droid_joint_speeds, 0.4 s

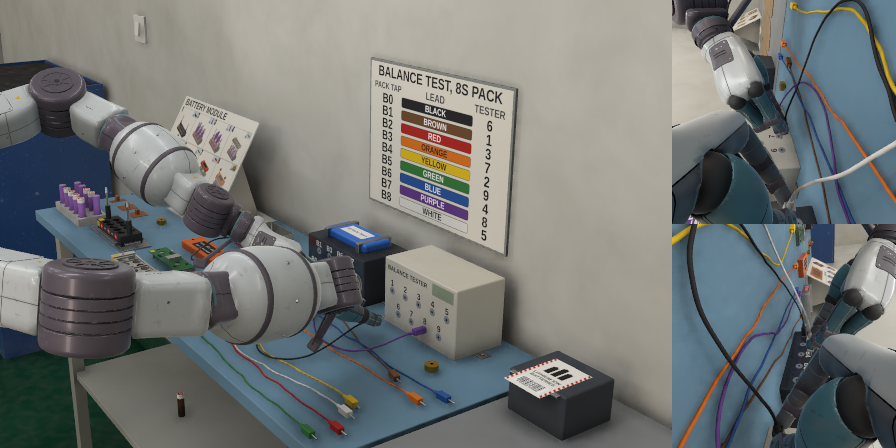R joints -49 112 73 83 153 -31 -132, 902 -444 44, 79 3 -61, 2 100 8, 0, tips 20 45 152, 24 72 154, 9 56 78. L joints 140 4 -116 84 30 -29 30, 888 -286 68, 79 1 -62, -7 99 -8, 0, tips 20 -46 152, 24 -72 154, 9 -56 78. Torso joints 274. Base. Camera -26 -1702 763, 53 78 -32, 83 -56 0

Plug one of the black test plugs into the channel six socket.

[-0.06, 0.12, 0.04, -0.14, 0.04, -0.02, -0.05, 1.00, 0.000, 0.000, 0.000, 0.000, 0.000, 0.000, 0.000, 0.000, 0.000, -0.12, -0.10, -0.06, -0.34, 0.00, 0.31, -0.13, 1.00, 0.000, 0.000, 0.000, 0.000, 0.000, 0.000, 0.000, 0.000, 0.000, 0.000, 0.000, 0.000, 0.000]
